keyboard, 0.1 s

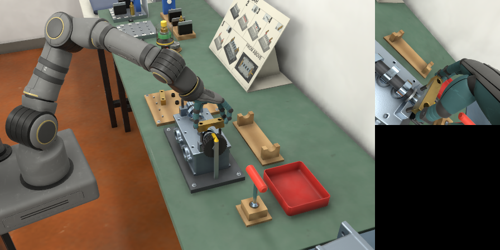R 36 608 854, 0 100 0, 96 0 29, 68, tips 13 0 105, 20 82 107, 5 79 105. Base. Camera 784, -2 59 81, 100 4 0

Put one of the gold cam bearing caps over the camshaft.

> d1 f2 x15
